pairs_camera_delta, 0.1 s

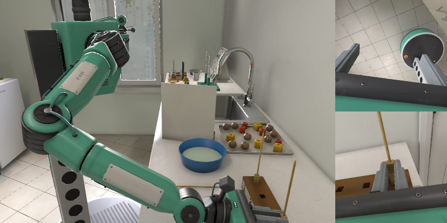R 253 243 526, 99 13 1, -4 36 -93, 11. L -312 -428 1658, 1 93 36, 55 29 -78, 110. Base. Camera 1409, -1 -93 -36

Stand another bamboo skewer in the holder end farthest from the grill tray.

R: position x=+0 y=+15 z=+6 rotation rx=+0.0 ry=+0.0 rz=+0.1 grip=-4 | L: position x=+0 y=+0 z=+0 | base forward=+0 left=+0 turn_left=+0.0
